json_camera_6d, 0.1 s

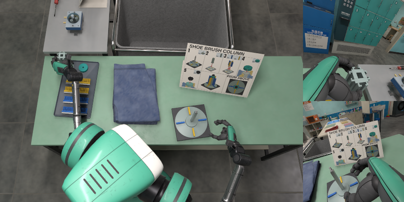R 313 139 1341, -64 -12 75, 51 -81 30, 50, tips 15 14 124, 24 79 125, 6 80 125, -10 40 66, -22 39 60. L -505 -242 1532, -3 -56 83, 100 -4 1, 44, tips 14 -17 124, 24 -76 125, 7 -76 125, -10 -40 58, -21 -40 53. Base. Camera 1531, 1 -36 -93
{"right": {"position": [0.313, 0.139, 1.341], "rotation": [-0.573, -0.577, -0.582, 0.506, -0.808, 0.303], "gripper": 0.050, "thumb": [0.015, 0.014, 0.124], "index": [0.024, 0.079, 0.125], "middle": [0.006, 0.080, 0.125], "ring": [-0.010, 0.040, 0.066], "little": [-0.022, 0.039, 0.060]}, "left": {"position": [-0.505, -0.242, 1.532], "rotation": [-0.025, -0.825, -0.564, 0.999, -0.040, 0.015], "gripper": 0.044, "thumb": [0.014, -0.017, 0.124], "index": [0.024, -0.076, 0.125], "middle": [0.007, -0.076, 0.125], "ring": [-0.010, -0.040, 0.058], "little": [-0.021, -0.040, 0.053]}, "base": [0.000, 0.000, 0.000]}

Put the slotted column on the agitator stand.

{"right": {"position": [0.313, 0.139, 1.341], "rotation": [-0.573, -0.577, -0.582, 0.506, -0.808, 0.303], "gripper": 0.050, "thumb": [0.015, 0.014, 0.124], "index": [0.024, 0.079, 0.125], "middle": [0.006, 0.079, 0.125], "ring": [-0.010, 0.040, 0.066], "little": [-0.021, 0.039, 0.060]}, "left": {"position": [-0.505, -0.245, 1.524], "rotation": [-0.023, -0.825, -0.564, 0.999, -0.038, 0.016], "gripper": 0.029, "thumb": [0.018, -0.050, 0.115], "index": [0.022, -0.058, 0.121], "middle": [0.005, -0.058, 0.119], "ring": [-0.010, -0.041, 0.057], "little": [-0.021, -0.041, 0.051]}, "base": [0.000, 0.000, 0.000]}
